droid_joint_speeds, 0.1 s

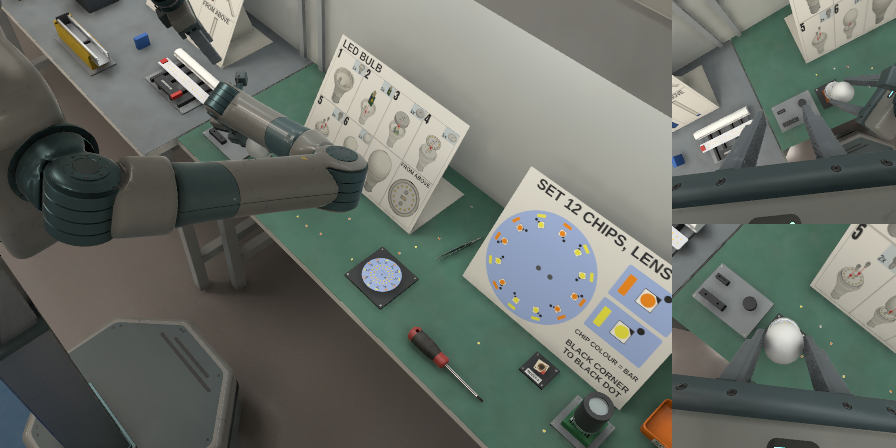R joints 69 19 -98 112 -140 74 71, 558 46 110, 39 22 -89, 49 -87 0, 59. L joints 105 46 -108 131 -111 74 70, 557 193 309, 39 -4 -92, -32 -94 -9, 56. Torso joints 791. Base. Camera -62 -924 1277, 41 45 -79, 74 -67 0

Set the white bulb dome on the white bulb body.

[0.01, -0.02, 0.01, -0.08, 0.03, -0.03, -0.05, 0.55, 0.00, 0.00, 0.00, 0.00, 0.00, 0.00, 0.00, 0.57, 0.000, 0.000, 0.000, 0.00]
